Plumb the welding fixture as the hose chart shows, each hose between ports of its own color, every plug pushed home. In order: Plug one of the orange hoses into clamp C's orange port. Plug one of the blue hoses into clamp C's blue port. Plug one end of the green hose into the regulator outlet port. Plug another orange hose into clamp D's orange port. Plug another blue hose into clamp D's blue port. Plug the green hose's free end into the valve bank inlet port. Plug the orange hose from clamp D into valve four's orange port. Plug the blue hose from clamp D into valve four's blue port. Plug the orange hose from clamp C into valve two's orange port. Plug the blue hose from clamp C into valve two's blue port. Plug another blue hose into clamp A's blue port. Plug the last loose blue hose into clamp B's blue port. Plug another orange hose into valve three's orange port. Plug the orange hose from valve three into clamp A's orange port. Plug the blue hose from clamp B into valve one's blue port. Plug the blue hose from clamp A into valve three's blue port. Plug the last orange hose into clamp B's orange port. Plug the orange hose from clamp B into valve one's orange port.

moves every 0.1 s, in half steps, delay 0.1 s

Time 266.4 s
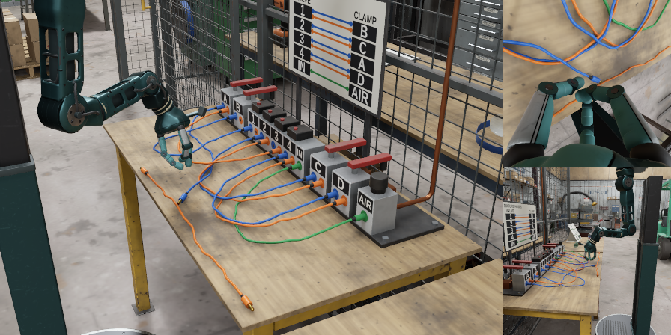C526 R453676616530588463460476412009t500486653i490494634m488507653e392620567

R500496500
hold
hold
B504500500
B515500500
B531500500
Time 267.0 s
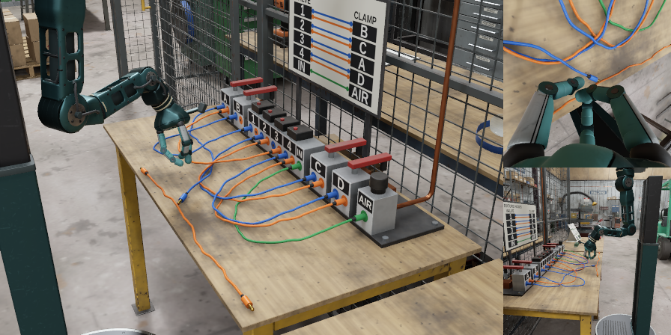C526 R453674616530588462460476412009t500486653i490494634m488507653e393620567

B545500500
B553500501
B555500501
B552500500
B543500500
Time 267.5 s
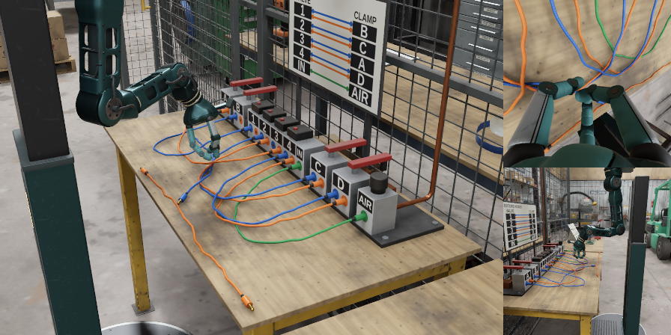C526 R475675626530588462460476412009t500486653i490494634m488507653e414620577

B529500500
B513500500
hold
hold
hold
